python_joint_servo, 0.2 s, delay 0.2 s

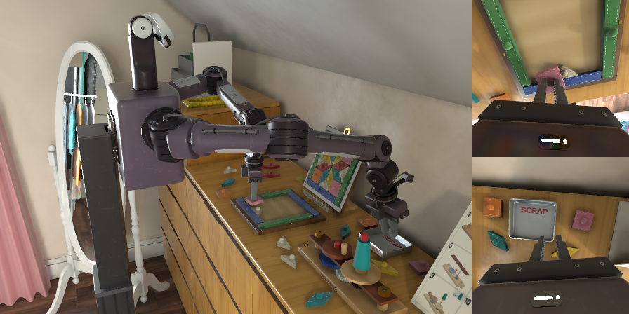R joints 101 46 -120 62 -55 14 -78, 661 -390 1123, 30 6 -95, 17 -98 -1, 22. L joints 100 18 -111 105 -71 4 -23, 415 35 1096, -1 1 -100, -33 -95 -1, 14. Torso joints 934. Base. Camera -130 -1228 1759, 33 88 -35, 93 -36 -2
right.servo_j([1.756, 0.797, -2.096, 1.086, -0.955, 0.249, -1.358])
right.gripper.move(0.022)
left.servo_j([1.740, 0.311, -1.941, 1.830, -1.232, 0.076, -0.402])
left.gripper.move(0.014)
torso.move(0.934)
base.move(0.000, 0.000, 0.000)

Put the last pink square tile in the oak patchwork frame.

right.servo_j([1.630, 0.711, -2.068, 0.761, -0.852, 0.259, -1.266])
left.servo_j([1.707, 0.066, -1.915, 1.600, -1.228, 0.124, -0.502])
left.gripper.move(0.000)
